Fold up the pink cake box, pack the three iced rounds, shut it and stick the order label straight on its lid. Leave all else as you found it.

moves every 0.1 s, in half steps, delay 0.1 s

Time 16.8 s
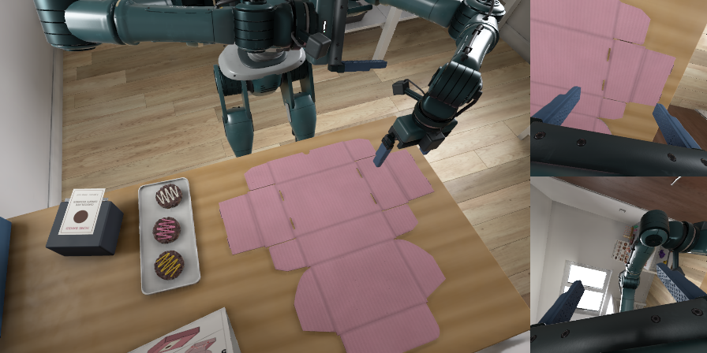C561 R549573363600504509500592462110e420574367 L574645346495600498595505530110e615604410

R515508380613558479500
R507532381612558480500e526528476
R495556383608558481500
R482576390602560483500
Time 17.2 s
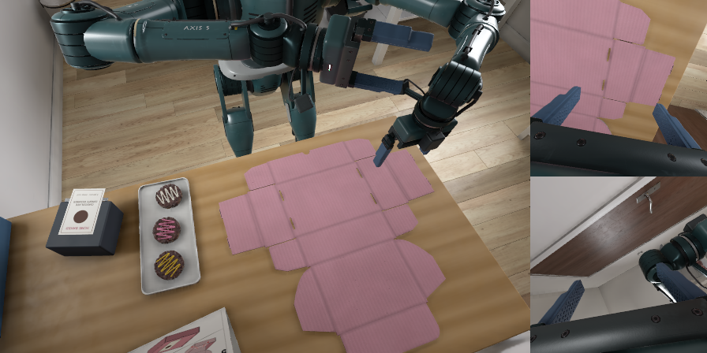C561 R552576338594501466514590542110e425579362 L574645346495600498595505530110e615604410

R469594401598562489500
R456608412593564493500e524532483
R444614426586564497500e522536484
R434618445580560504500e516536486
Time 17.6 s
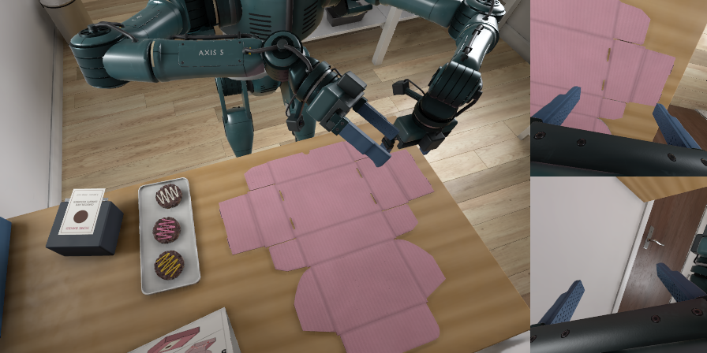C561 R545597318572530438548543577110e430586358 L574645346495600498595505530110e615604410

R427618460575558509500e515532488
R422612477569554514500e509534490
R421604492565550517500e510530492
R422592508562542519500e506530494
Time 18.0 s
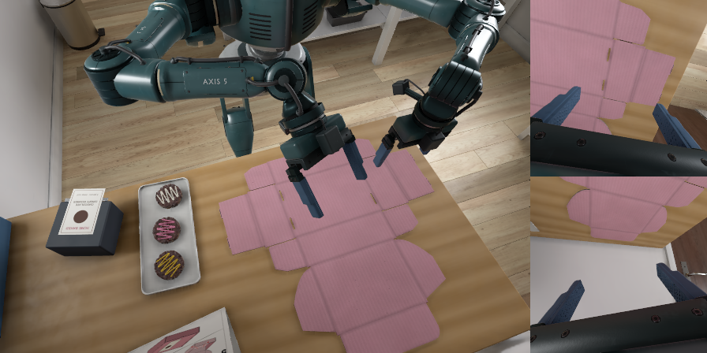C561 R530621310542568441577508564110e433593356 L574645346495600498595505530110e615604410

R428580519558536520500e502530495
R433568526553530519500e503526497 Le502508499
R441556531549524519500e501524497
R448546533546518516500e501524497
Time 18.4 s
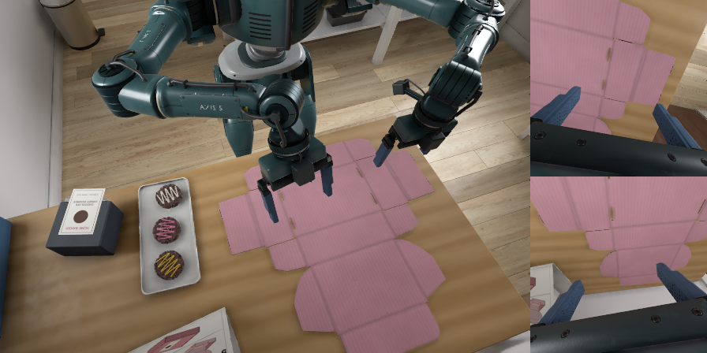C561 R515637314519592466590497544110e434599355 L574645346495600498595505530110e615604410

R454534533541514513500e500518500
R462526530534510511500e498514501
R471516525527508510500e500510500
R479510520522506507500e500506500
